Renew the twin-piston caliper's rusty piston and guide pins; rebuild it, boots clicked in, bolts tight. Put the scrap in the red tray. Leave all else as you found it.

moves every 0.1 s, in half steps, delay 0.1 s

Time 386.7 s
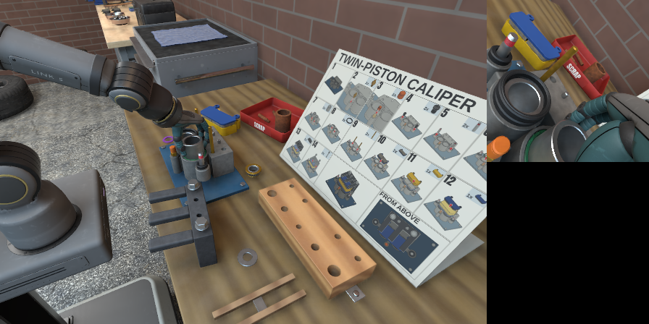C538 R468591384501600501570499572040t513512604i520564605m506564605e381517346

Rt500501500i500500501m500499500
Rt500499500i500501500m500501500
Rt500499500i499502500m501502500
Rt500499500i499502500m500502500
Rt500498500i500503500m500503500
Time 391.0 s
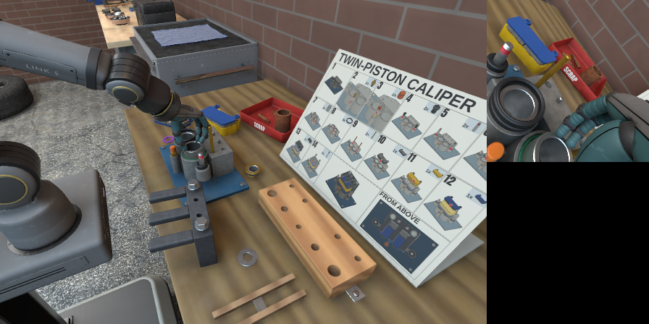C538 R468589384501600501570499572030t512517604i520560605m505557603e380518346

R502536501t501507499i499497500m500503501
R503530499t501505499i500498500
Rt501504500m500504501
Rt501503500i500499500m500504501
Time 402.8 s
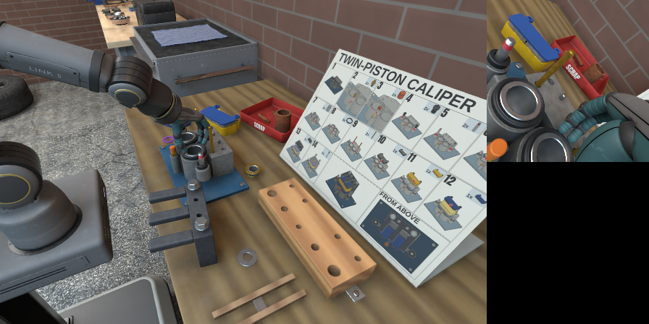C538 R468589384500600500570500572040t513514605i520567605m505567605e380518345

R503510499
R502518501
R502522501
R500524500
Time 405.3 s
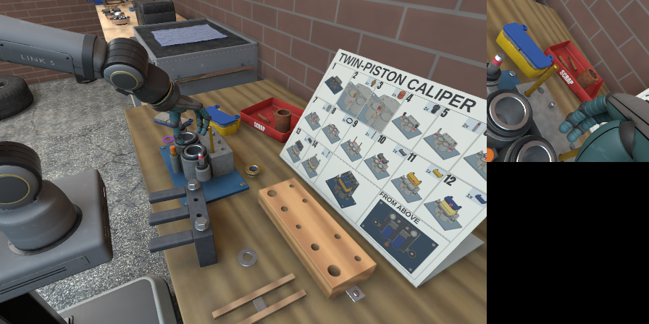C538 R468583384500600500570500572043t513511604i520567605m506567606e378518344

R473450556500494500500t500489500i500511500m500511500
R463436575500492500500
R458436584500492500500
R459452587500492500500
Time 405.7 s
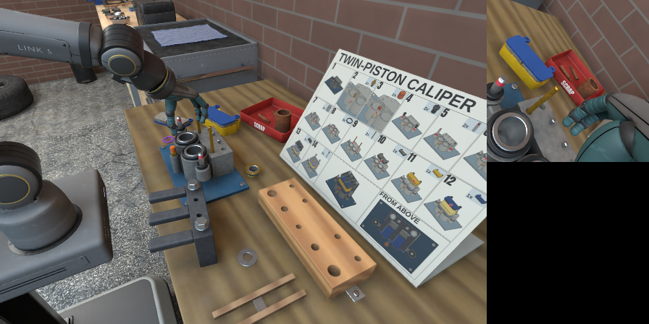C538 R464576392500600500568500574065t512501604i520578605m506578605e376518344

R455484594500492500500
R450514603502490501500
R445542613502488501500
R442560619502488501500
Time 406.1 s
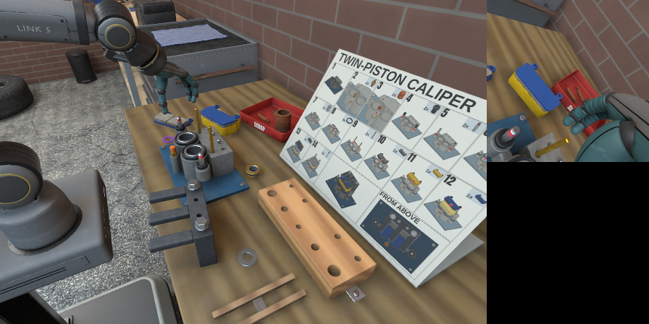C538 R457573406500600500564500577066t512500604i520579605m506579606e376518345

R441574620500488500500
R441578620500488500500
R442582619500488500500
R442582619502486501500
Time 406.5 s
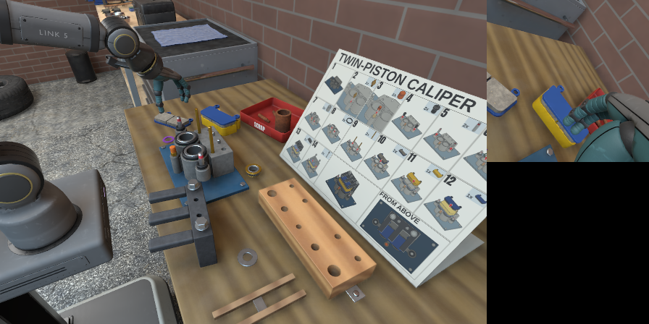C538 R449583424500600499559501580066t512500604i520579605m506579606e381517350

R443582617502488501500
R444578611502488501500
R452566595502490501500
R462552573
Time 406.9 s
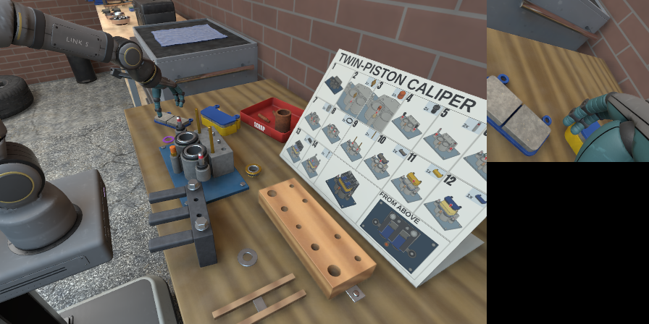C538 R440596441500600499554501584066t512500604i520579605m506579606e389518359

R477532544
hold
R496506507503498499500
hold
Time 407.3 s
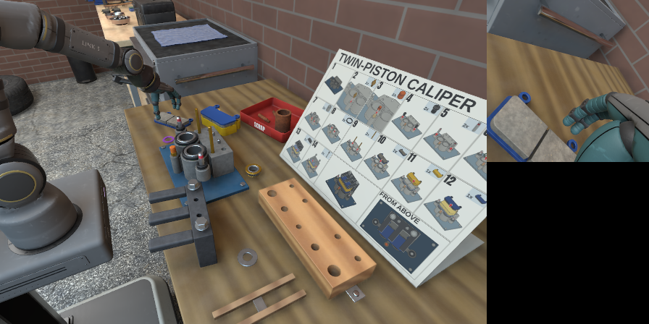C538 R436601449500600500552501585066t512500604i520579605m506579606e392519363

hold
R503498499500500500500
hold
hold
R501516514500498500500
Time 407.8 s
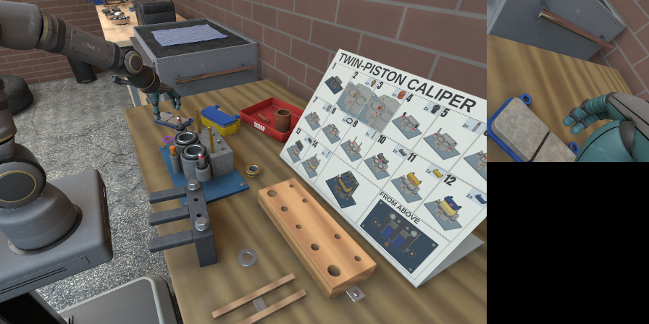C538 R436601449500600500552500585066t512500604i520579605m506579606e392519363

R501534528
R502550530
R503554524500498500500
R501540512
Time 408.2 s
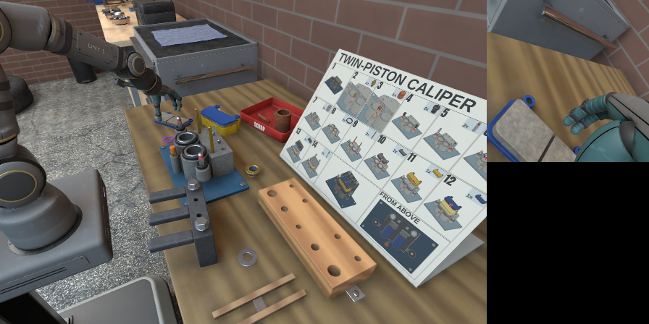C538 R436606453500600500551500586066t512500604i520579605m506579606e396520368

R502524505
hold
hold
hold
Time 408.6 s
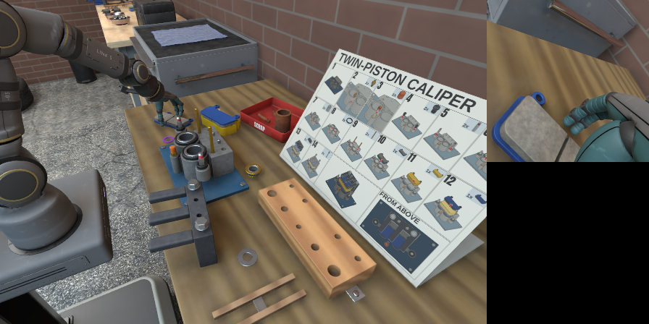C538 R436610454500600500551500586066t512500604i520579605m506579606e397521370

hold
R501498498
hold
R501496498
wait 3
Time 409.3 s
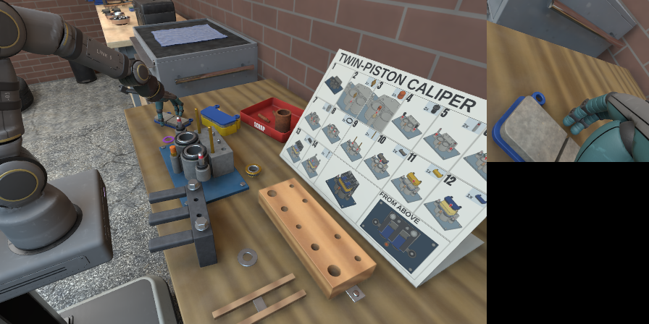C538 R436610454500600500551500586066t512500604i520579605m506579606e397521370

hold
Rt500506500i500494500m500495500
hold
Ri500494500
Rt500505500i500494500m500495500
Rt500505500i500494500m500495500
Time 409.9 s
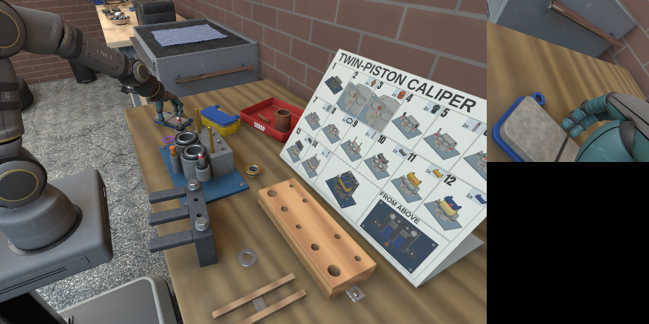C538 R436610454500600500551500586054t513506604i520572605m506574606e397521370

Rt500505500i500495500m500495500
Rt500505500i500495500m500495500
Rt500505500i500495500m500495500
Rt500499500m500495499
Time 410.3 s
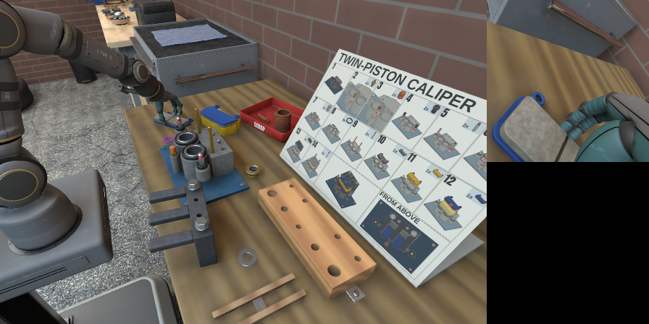C538 R436610454500600500551500586043t513510604i520566605m506567606e397521370

Rt500499500i500501500m500494500
Rt500504500i500499500m500498499
Rt501512499i500496500m500497499
Rt501519497i499492499m500494498
hold
R501494498t501518497i499491499m499491498
R501486498t501517497
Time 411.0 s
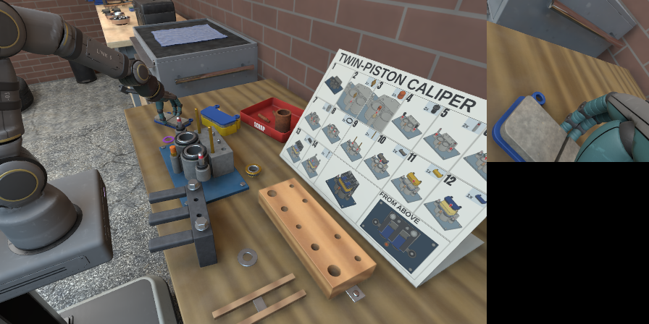C538 R436610454500600500551500586041t513512604i520566605m506566605e397521370

R501472498i500490499
R501454498m500491498
R501442498
R501436498
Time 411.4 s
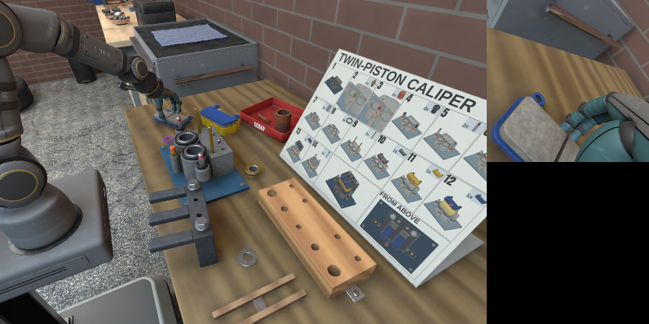C538 R436605454500600500551500586041t513512604i520565606m505565605e395520367

R501446498
R500462500
hold
hold
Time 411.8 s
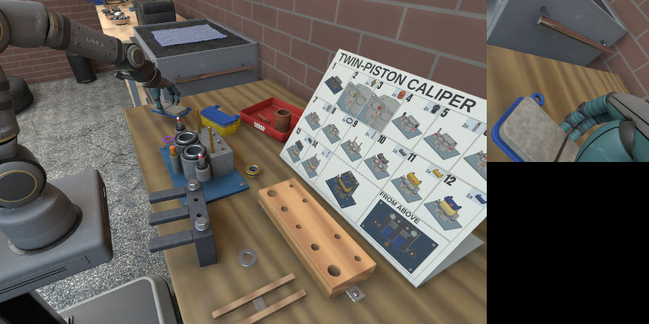C538 R436599454500600500551500586041t513512604i520565606m506565605e394519365

hold
hold
R507486488500502500500
R512474477500506500500
R522452455500512500500
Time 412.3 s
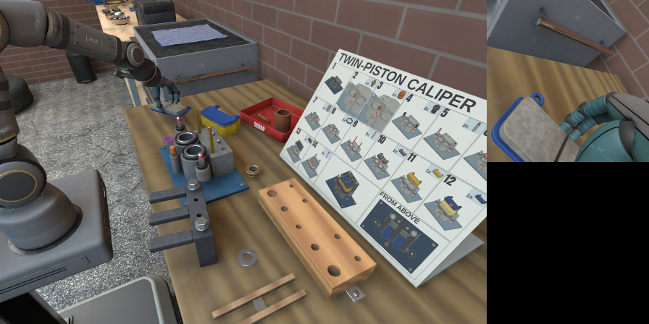C538 R437597453500600500551500586041t513512604i520565606m506565605e393519364

R532432435500516500500
R538412418502522501500
R545400406502524501500
R546396400502528501500
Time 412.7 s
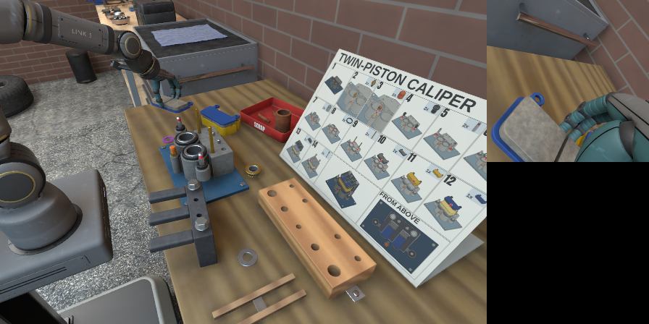C538 R442586442500600501559499580041t513512604i520565606m506565605e387517357

R548396396500528500500
R548400392500530500500
R548408392500530500500
R548426396500528500500
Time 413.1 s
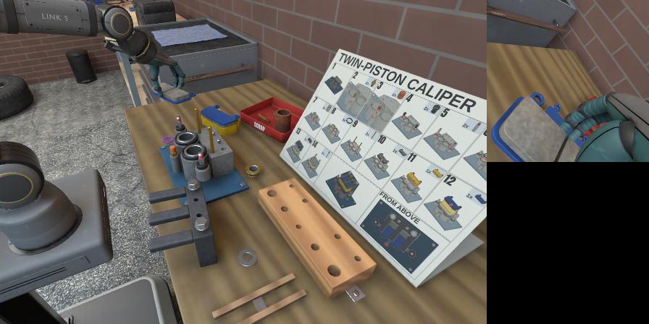C538 R449572427500600501571499571041t513512604i520565606m506565605e378517349

R545444402500526500500
R550466397499528502500
R552480387499530502500
R557490379500534500500
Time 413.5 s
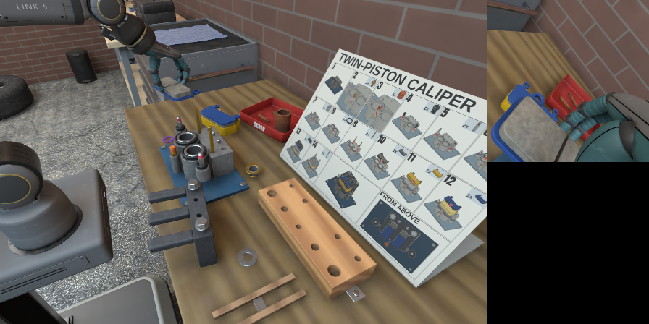C538 R456565411500600501580499560041t513512604i520565606m506565605e374518345

R556496376500534500500
R551504391500530500500
R538516414500524500500
R526528446
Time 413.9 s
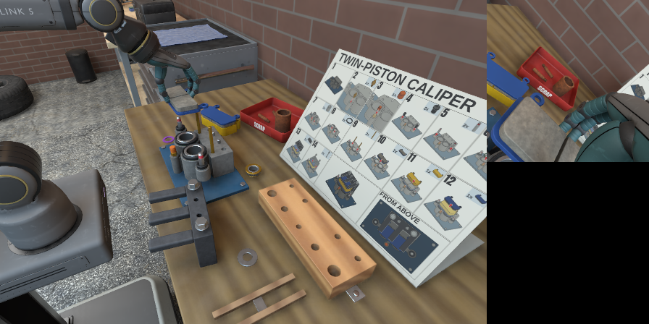C538 R463565394500600502589499546041t513512604i520565606m506565605e371519344

R515534472
R507528488
hold
hold
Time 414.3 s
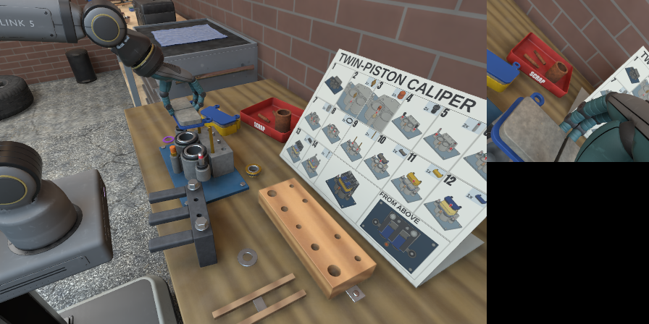C538 R465570391500600502590499543041t513512604i520565606m506565605e371519344

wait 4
R502498501
hold
R502500501
R502498501
Rt502517497i498490498
hold
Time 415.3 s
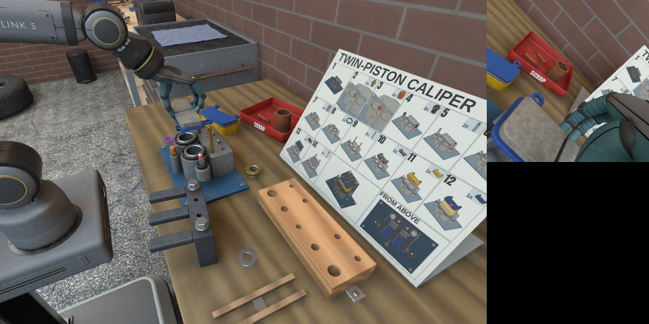C538 R465571391500600502590499543041t513512604i520565606m506565605e371519344

hold
R500504500
R500512500
R500518500503500499500
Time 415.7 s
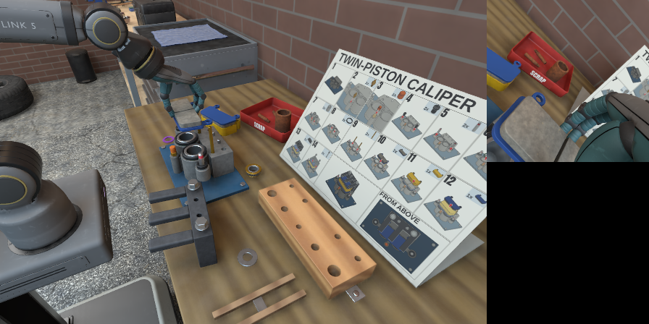C538 R465571391500600502590499543041t513512604i519565605m505565605e371519344

R501518498
R501516498
R501514498500500500500
hold
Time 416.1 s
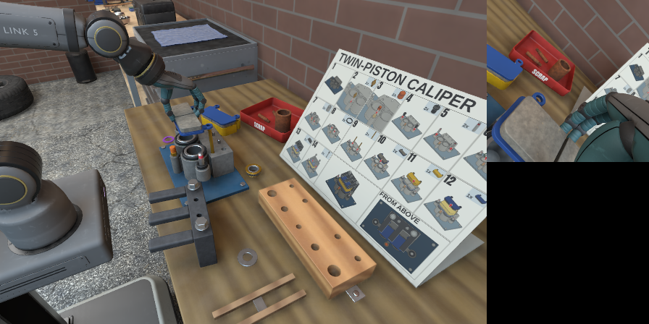C538 R465574391501600503590498543041t513512604i519565605m505565605e371519344

hold
hold
hold
R503512499
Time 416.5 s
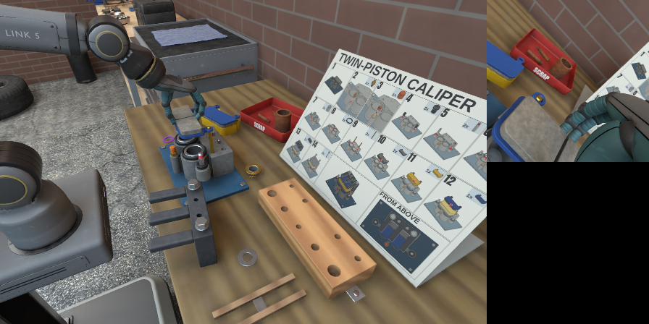C538 R465575391501600502590499543041t513512604i519565605m505565605e371519344

R503526499
R503542499
R500548500t500517497m500492498
R500550500
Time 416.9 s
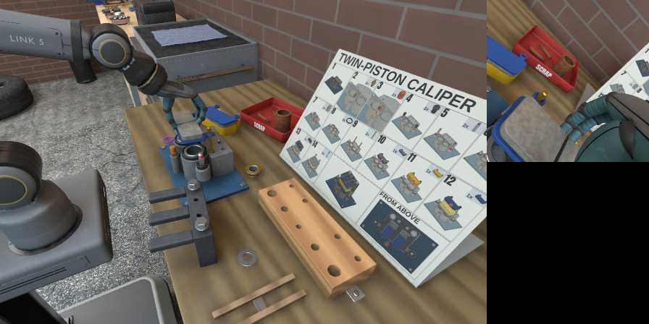C538 R465580391500600502590499543041t513512604i519565605m505565605e372519344

R500548500
R501542498
R501532498
hold
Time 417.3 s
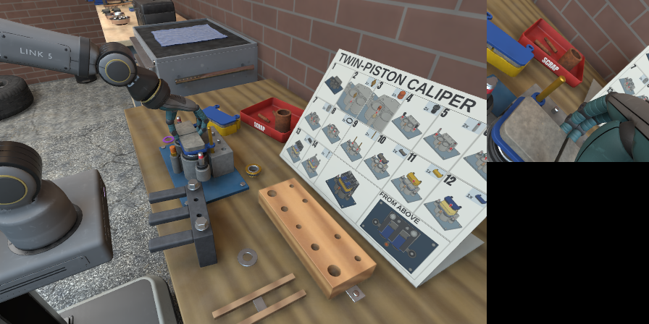C538 R465587391500600502590499543041t513512604i519565605m506565605e374518345

R500508500
hold
hold
hold
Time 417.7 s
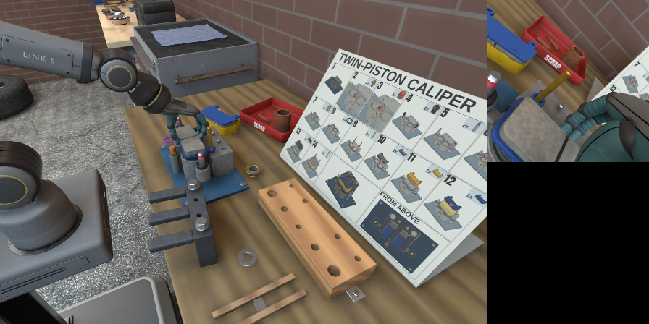C538 R465589391501600502590498543041t512512604i519565605m506565605e374518345

hold
R503500499t500509499i500495499m500496499
Rt499500500i500499500m500499500
Rt500499500i500501500m500501500
Rt500499500i500502500m500502500
Rt500499500i500503500m500503500
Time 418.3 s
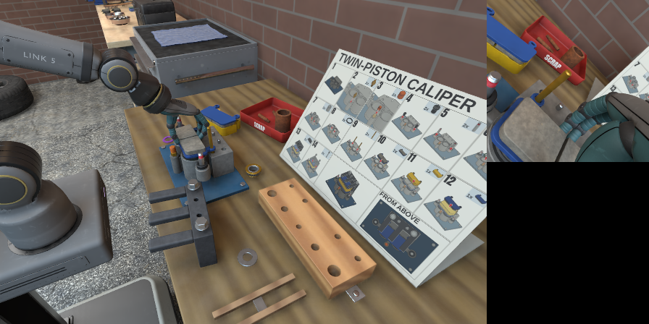C538 R465589391501600502590499543044t512509604i519566605m506566606e374518345

Rt500498500i500503500m500503500
Rt500492500i500508500m500508500
Rt500490500i500510500m500511500
Rt501492500i500509500m500509500
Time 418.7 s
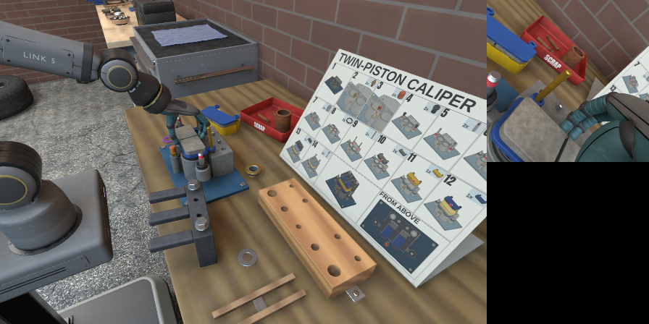C538 R465589391501600502590498543057t512504605i520574605m506574606e374518345

hold
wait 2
R500490500
R500470500
R500442500t500501500
